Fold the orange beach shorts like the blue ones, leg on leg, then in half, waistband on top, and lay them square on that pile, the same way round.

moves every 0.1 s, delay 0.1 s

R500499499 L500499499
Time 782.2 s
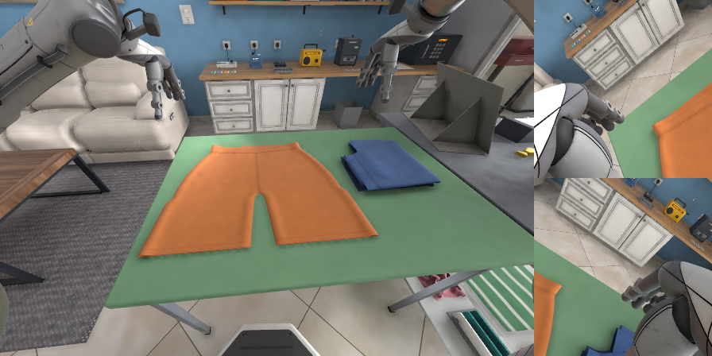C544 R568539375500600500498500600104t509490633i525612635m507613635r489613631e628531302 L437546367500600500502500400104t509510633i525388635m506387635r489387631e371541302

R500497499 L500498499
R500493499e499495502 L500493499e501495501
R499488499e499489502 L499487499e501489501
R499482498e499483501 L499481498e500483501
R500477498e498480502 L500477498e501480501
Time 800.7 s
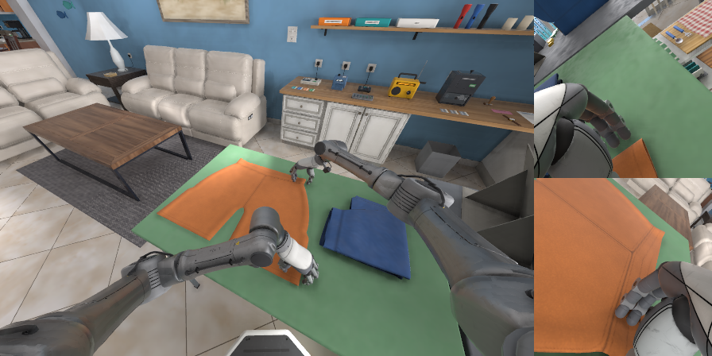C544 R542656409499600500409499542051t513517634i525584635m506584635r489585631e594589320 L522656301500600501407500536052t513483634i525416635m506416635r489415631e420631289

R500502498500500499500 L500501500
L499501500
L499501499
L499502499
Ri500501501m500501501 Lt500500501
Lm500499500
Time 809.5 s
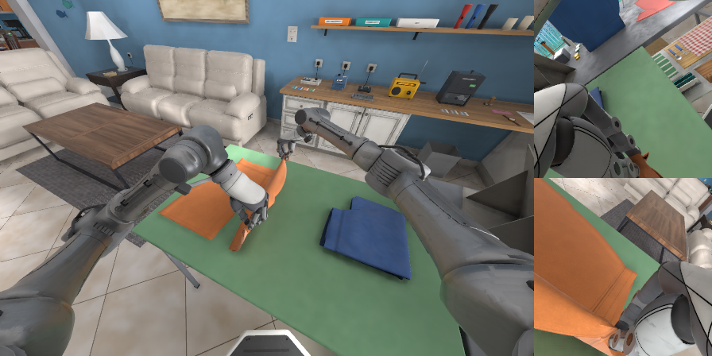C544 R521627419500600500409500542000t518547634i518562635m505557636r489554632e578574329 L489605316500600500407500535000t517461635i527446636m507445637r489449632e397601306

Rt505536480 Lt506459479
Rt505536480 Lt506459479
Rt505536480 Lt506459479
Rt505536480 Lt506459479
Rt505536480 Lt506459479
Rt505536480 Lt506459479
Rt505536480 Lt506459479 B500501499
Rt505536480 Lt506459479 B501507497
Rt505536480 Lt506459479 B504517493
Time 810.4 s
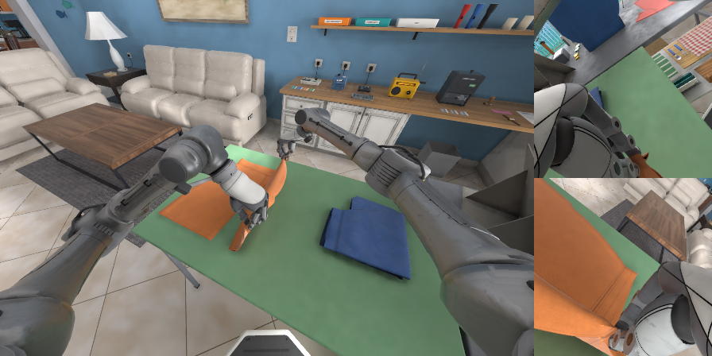C544 R521628418500600500409500542000t518547634i518562635m505557636r489554632e578575330 L489605316500600500407500536000t517461635i527446636m507445637r489449632e396601306

Rt505536480 Lt506459479 B506527489
Rt505536480 Lt506459479 B508536485
Rt505536480 Lt506459479 B509544482
Rt505536480 Lt506459479 B511552478
Rt505536480 Lt506459479 B513558476
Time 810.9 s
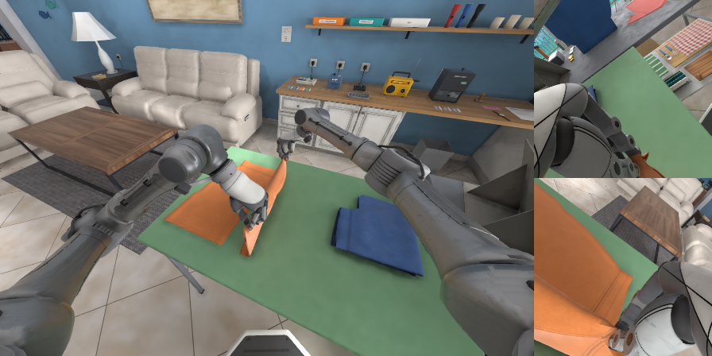C544 R520628419500600500409500542000t518547634i518562635m505557636r489554632e579575330 L488605316500600499406500535000t517461635i527446636m507445637r489449632e398601305

Rt505536480 Lt506459479 B515562474
Rt505536480 Lt506459479 B515566472
Rt505536480 Lt506459479 B515568472
Rt505536480 Lt506459479 B515568472
Rt505536480 Lt506459479 B516567472
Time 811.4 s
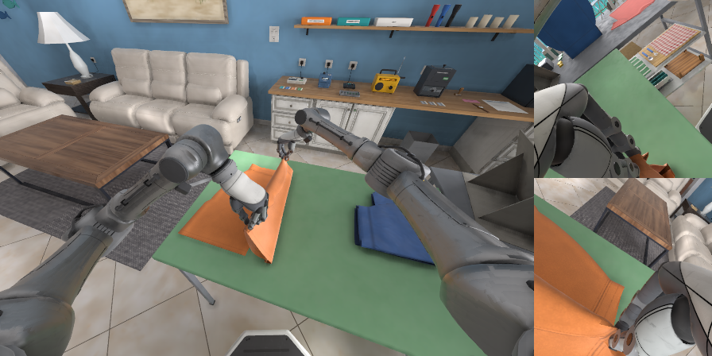C544 R521628419500600500409500542000t518547634i518562635m505557636r489554632e581575330 L489605316500600500407500535000t517461635i527446636m507445637r489449632e399601305

Rt505536480 Lt506459479 B515564473
Rt505536480 Lt506459479 B513559475
Rt505536480 Lt506459479 B512554477
Rt505536480 Lt506459479 B511547480
Rt505536480 Lt506459479 B509539484
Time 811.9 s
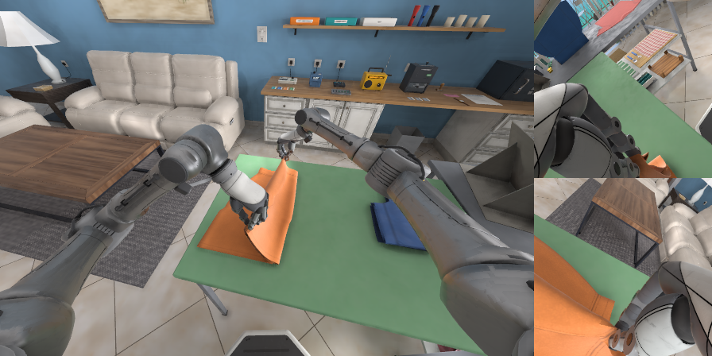C544 R521627418500600500409500542000t518547634i518562635m505557636r489554632e581575330 L489605316500600500406501535000t517461635i527446636m507445637r489449632e399601305

Rt505536480 Lt506459479 B506531488
Rt505536480 Lt506459479 B504521491
Rt505536480 Lt506459479 B502511495
Rt505536480 Lt506459479
Rt505536480 Lt506459479
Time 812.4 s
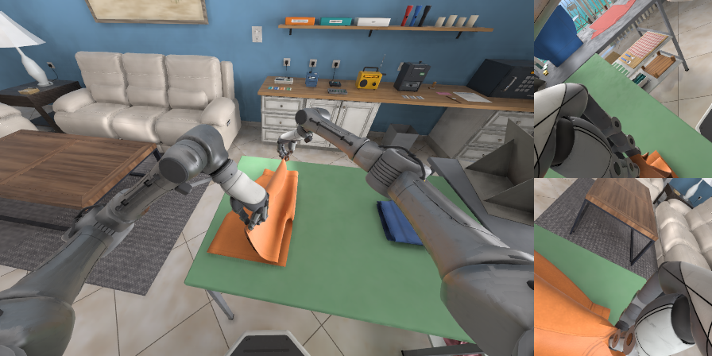C544 R521628418500600500409500542000t518547634i518562635m505557636r489554632e580575329 L489605316500600500407501535000t517461635i527446636m507445637r489449632e398601306

Rt505536480 Lt506459479
Rt505536480 Lt506459479
Rt505536480 Lt506459479
Rt505536480 Lt506459479
Rt505536480 Lt506459479
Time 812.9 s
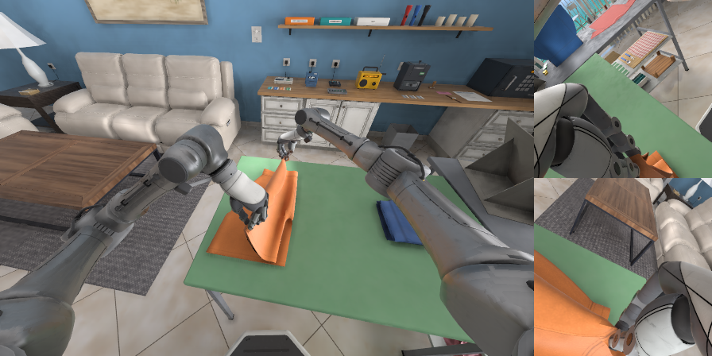C544 R521628418500600500409500542000t518547634i518562635m505557636r489554632e578575329 L489605316500600500406500535000t517461635i527446636m507445637r489449632e397601306

Rt505536480 Lt506459479
Rt505536480 Lt506459479
Rt505536480 Lt506459479
Rt505536480 Lt506459479
Rt505536480 Lt506459479
Rt505536480 Lt506459479
Rt505536480 Lt506459479
Rt505536480 Lt506459479
R502499496t505536480 L501499497t506459479 B501500501
R505499493500501500500t505536480 L502499494500501500500t506459479 B504499504
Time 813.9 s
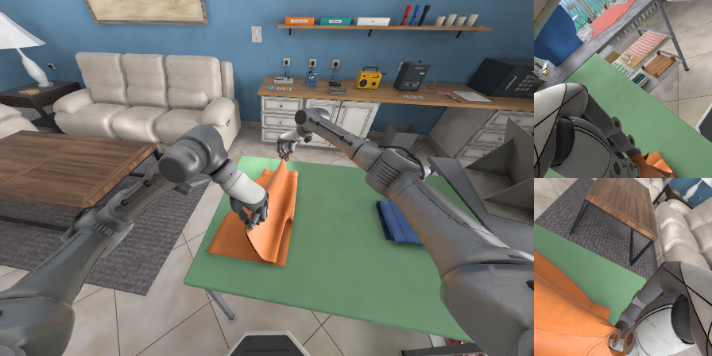C544 R521628418500600500409500542000t518547634i518562635m505557636r489554632e578575329 L489605316500600500406500535000t517461635i527446636m507445637r489449632e397601306

R508499490t505536480 L503499492t506459479 B507499506
R511499488500502500500t505536480 L505499491500502500500t506459479 B510498508
R513500486500502500500t505536480 L505500489500502500500t506459479 B512498510
R514499484500502500500t505536480 L506499487500502500500t506459479 B513497512
R514499482500503500500t505536480 L506499485500503500500t506459479 B514497513
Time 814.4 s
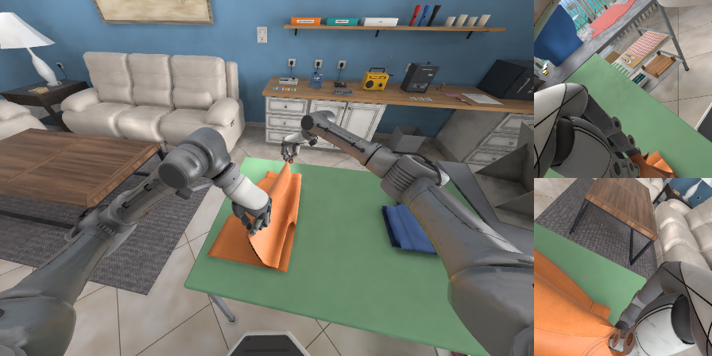C544 R526628413501600500410500544000t518547634i518562635m505557636r489554632e588577325 L491605312500600500407500538000t517461635i527446636m507445637r489449632e398601306

R514498481500503501500t505536480 L506499484500503500500t506459479 B515497513
R515499482t505536480 L505499485500503500500t506459479 B515497513
R513499484499502500500t505536480 L504499487t506459479 B513498512
R511498485499502500500t505536480 L504499488500502500500t506459479 B512498510
R509498486500502500500t505536480 L503499489500502500500t506459479 B510498508
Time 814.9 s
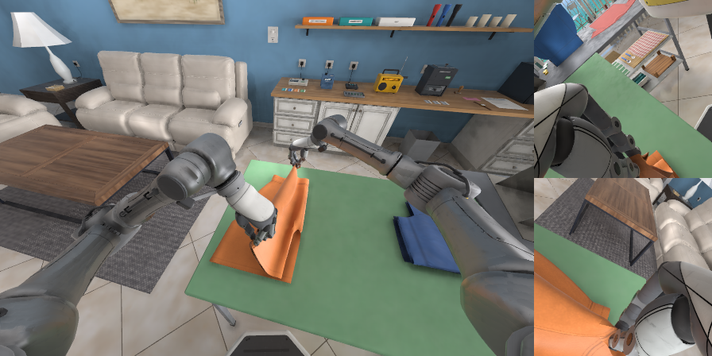C544 R533628404500600500413500549000t518547634i518562635m505557636r489554632e601580318 L493605304500600500409500542000t517461635i527446636m507445637r489449632e400602307

R507498490t505536480 L502499492t506459479 B507498507
R504500494t505536480 L501499494500501500500t506459479 B504499505
Rt505536480 Lt506459479
Rt505536480 Lt506459479
Rt505536480 Lt506459479
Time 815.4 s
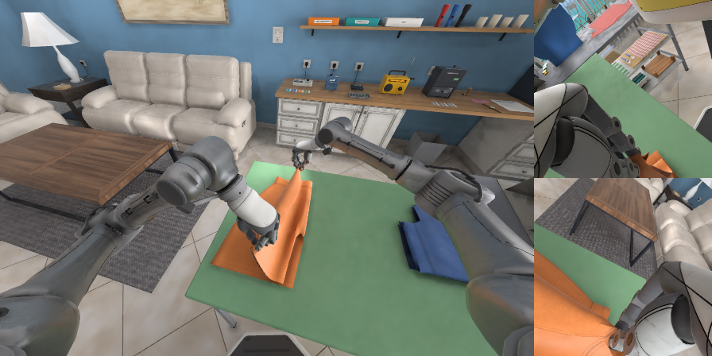C544 R536628401500600500413500550000t518547634i518562635m505557636r489554632e606580316 L494605302500600500410500544000t517461635i527446636m507445637r489449632e401602308

Rt505536480 L500499499t506459479
R500499499t505536480 Lt506459479
Rt505536480 Lt506459479
Rt505536480 Lt506459479
Rt505536480 Lt506459479
Rt505536480 Lt506459479
Rt505536480 Lt506459479
Rt505536480 Lt506459479
Rt505536480 L502499498t506459479
R500499499500499500500t505536480 L506498497500498500500t506459479
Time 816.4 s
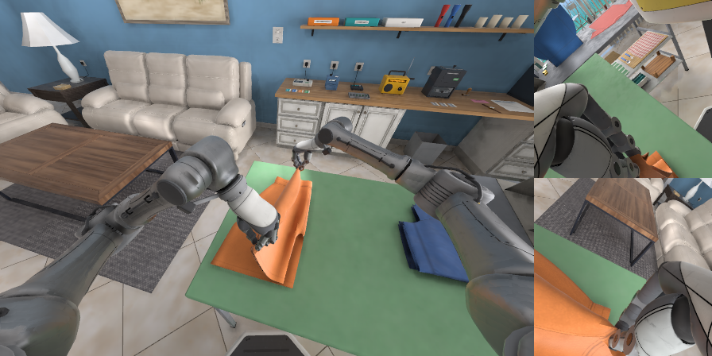C544 R536628401500600500413500550000t518547634i518562635m505557636r489554632e606580317 L495605302500600500410500544000t517461635i527446636m507445637r489449632e401602308

R501499499500497500500t505536480 L510497496500497500500t506459479
R502499499500496500500t505536480 L513497496500497500500t506459479
R502499499500496500500t505536480 L515497495501496500500t506459479
R502499498500497500500t505536480 L516497495501496500500t506459479
R502499498500497500500t505536480 L516497495500496500500t506459479
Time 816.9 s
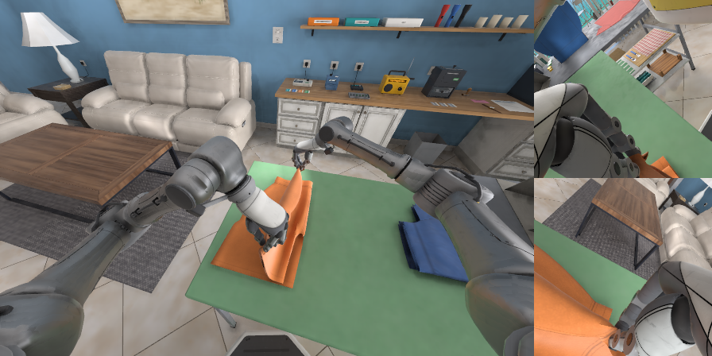C544 R536628401500600500411500545000t518547634i518562635m505557636r489554632e606580317 L500604301500600500408500539000t517461635i527446636m507445637r489449632e407602311

R502499499500496500500t505536480 L515497495500496500500t506459479
R501499499500496500500t505536480 L513497495501497500500t506459479
R501499499t505536480 L511497496501498499500t506459479
R501499499500499500500t505536480 L507498497500498499500t506459479
Rt505536480 Lt506459479
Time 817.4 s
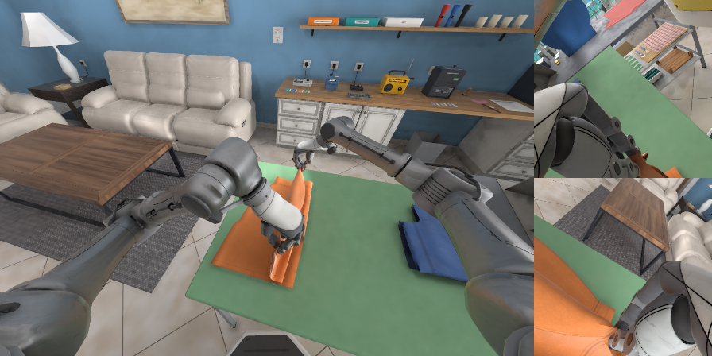C544 R537628401500600500408500540000t518547634i518562635m505557636r489554632e605580317 L508603299500600500406500534000t517461635i527446636m507445637r489449632e414602314

Rt505536480 Lt506459479
Rt505536480 Lt506459479
Rt505536480 Lt506459479
Rt505536480 Lt506459479
Rt505536480 Lt506459479
R501496498t505536480 L501495498t506459479
R503494498t505536480 L502491498t506459479
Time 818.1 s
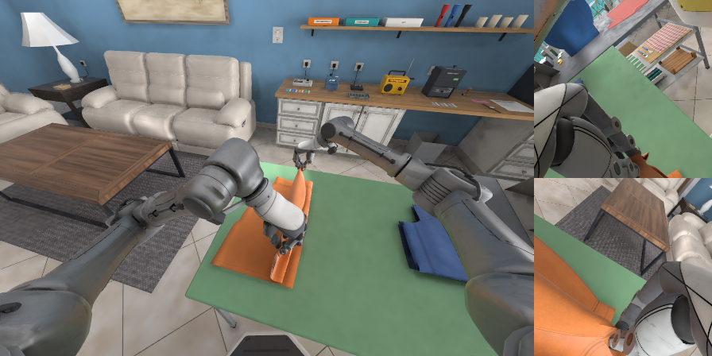C544 R538628401500600500408500539000t518547634i518562635m505557636r489554632e605580317 L509603299500600500405500533000t517461635i527446636m507445637r489449632e415602314

R505492498t505536480 L504488498t506459479e508495506
R505491498501499500500t505536480 L505487497t506459479
R507490497t505536480 L507487497t506459479
R508491497t505536480 L508488497t506459479
R509492497t505536480 L510490496t506459479
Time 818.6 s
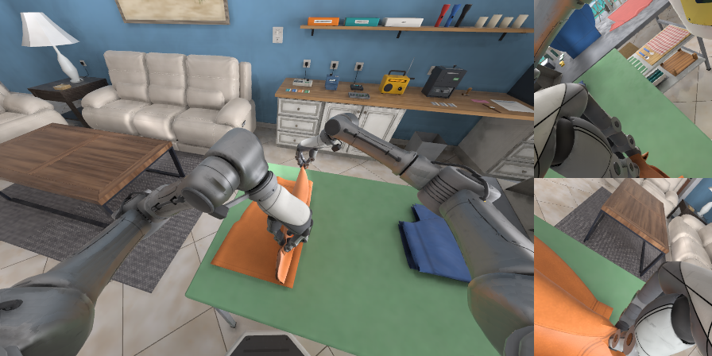C544 R540624400500600501408500539000t518547634i518562635m505557636r489554632e608578316 L511597298500600500405500533000t517461635i527446636m507445637r489449632e419598318

R509492497t505536480 L510492496t506459479
R509493497t505536480 L511494496501500500500t506459479
R508494497t505536480 L511496496t506459479
R507495497t505536480 L511497496t506459479
R505496497t505536480 L509497496t506459479
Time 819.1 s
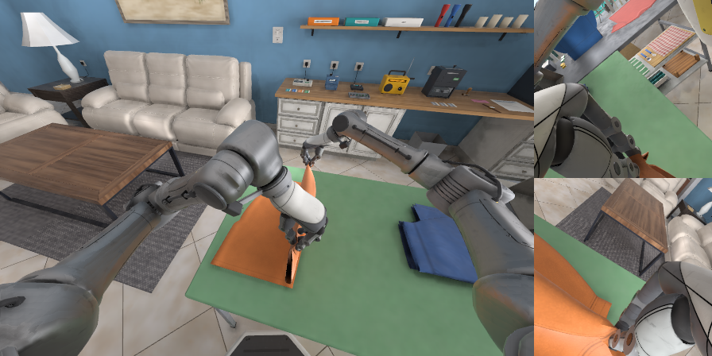C544 R546621399500600501408500539000t518547634i518562635m505557636r489554632e611576315 L517594297500600500405499533000t517461635i527446636m507445637r489449632e426595321

R502497498t505536480 L504498497t506459479
R500498499t505536480 Lt506459479
Rt505536480 Lt506459479
Rt505536480 L499499499t506459479
Rt505536480 Lt506459479
